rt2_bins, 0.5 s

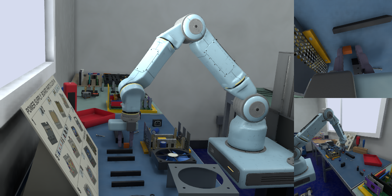R 564 66 19, 0 0 -100, 100 0 0, 29. Base. Camera 693 1067 411, -18 -96 -21, -98 17 6

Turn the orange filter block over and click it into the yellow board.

0 126 126 128 143 128 128 153 128 128 128
